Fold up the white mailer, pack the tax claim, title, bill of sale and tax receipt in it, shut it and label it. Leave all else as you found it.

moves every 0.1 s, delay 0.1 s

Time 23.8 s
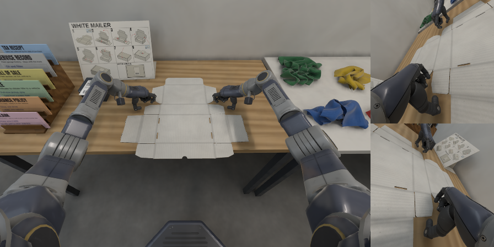C553 R544647393488599507414486548030t516515608i516578608m506543574r490540566l479539560e581595303 L449647392512599507415514449031t515485608i516421608m506457574r490460566l479461559e417599301 E500552

Le494491502
hold
hold
hold
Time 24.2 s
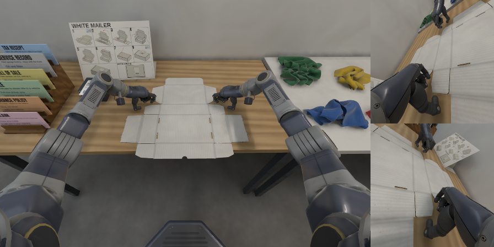C553 R545647393488599507414486548030t516515608i516578608m506543574r490540566l479539560e581595303 L449647392512599507415514449031t515485608i516421608m506457574r490460566l479461559e414597301 E500552

R499503498 L501503498
R498508498 L502508498
R498510499 L503510498500501500500
R498508499 L504509499
R496505498 L505505499
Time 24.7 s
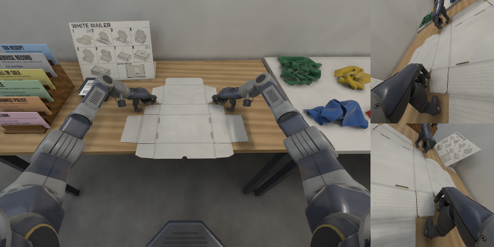C553 R544651393488599507414486548030t516515608i516578608m506543574r490540566l479539560e579596304 L450651392512599507415514450031t515485608i516421608m506457574r490460566l479461559e416597302 E500552

R494501498 L507501498
R493500498 L507500498
R493499498501500501500 L506500498501500498500t501500500
R496495498504500507500t501500500 L504496498504500493500
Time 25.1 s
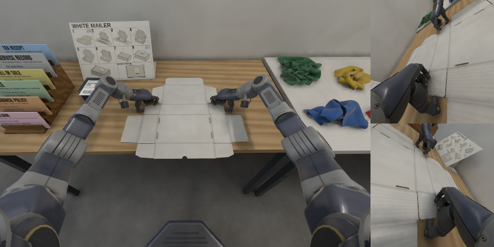C553 R542651393488599507414486548031t515515607i516578608m506543574r490540566l479539560e579597304 L452651392511599507415513450031t515485608i516421608m506457574r490460566l479461559e416598302 E500552

R497491498508500514500e506511490 L503491498507500487500
R498485498510500517500e507513488 L502485498510500483500
R497480497510500518500t503502499 L503481497511500482500t503497499
R494478496509500516500 L506479496509500484500
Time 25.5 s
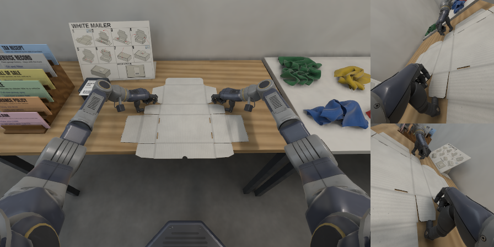C553 R541647393470594518418465546033t514513608i516578608m506543574r490540566l479539560e582603298 L452647392530594518419535452033t514487608i516421608m506457574r490460566l479461559e414604296 E500552

R490478497507500514500t504503499 L510477497507500486500e499508493
R485478498505500509500 L515478498505500491500t505497499
R480482498502500505500t505503499 L520482499503500495500t505497499
R475490500t505502500 L525489501
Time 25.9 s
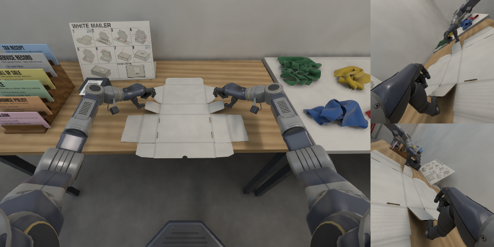C553 R539637393456586526425449542031t514515607i516578608m506543574r490540566l479539560e583605296 L455638392544586527426551456031t514485607i516421608m506457574r490460566l479461559e413607294 E500552

R472498502 L529498502t504499500
R470504502499499499500t504498501 L531504502498501501500t503501501
R470509502498499497500t503496502 L530510502497501503500t502504502
R471514502498500496500t501492503e492501504 L528514502497500504500t501508503
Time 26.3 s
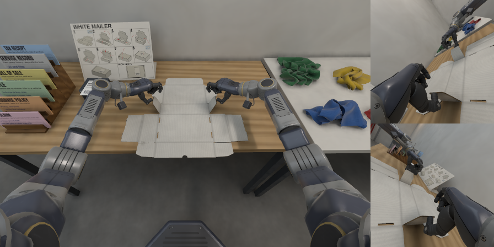C553 R529631395455585526425448542024t518522605i516578608m506543574r490540566l479539560e580605299 L465631394545585527426552457024t518477605i516421608m506457574r490460566l479461559e415606297 E500552

R474508501499501497500t500495501e494499503 L525507501499499503500t500505502
R478504497499501497500t499497501 L522505497499499503500t499503501
R481508496499500497500t499498500 L520508496499500503500
R484512497499500498500t499500500 L517512499499500502500t499501500
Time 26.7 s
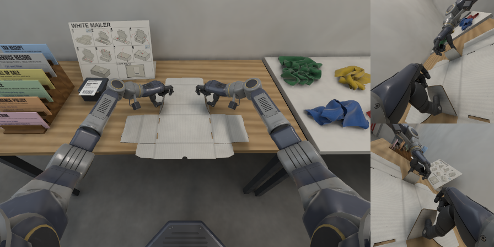C553 R518637394460589523423454544033t518513608i516579608m506543574r490540566l479539560e577605298 L476637393539589523423546455032t518486608i516421608m506457574r490460566l479461559e419607296 E500552

R486515499t499501500 L514515500t499500500
R489516500t499501500 L510515500
R493512499500500500500t498501500 L507511499t499499500
R501499499499500497500 L500499499499500502500t499499499
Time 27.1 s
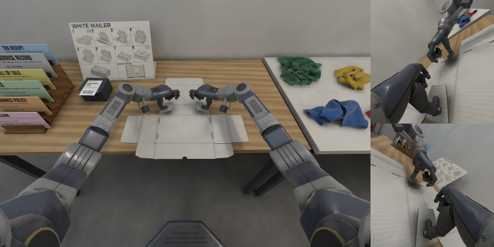C553 R511644394462590522422456544032t517514608i516579608m506543574r490540566l479539560e572607299 L482644393538590522423544454033t517487608i516421608m506457574r490460566l479461559e424608298 E500552

R509487499498500495500 L491487499497500505500e491488506
R516482499497500494500t499501500 L484482499496500507500t499499500e486483508
R520484500495500492500 L480485499496500508500
R524488500495500491500t500501500 L475489500495500509500
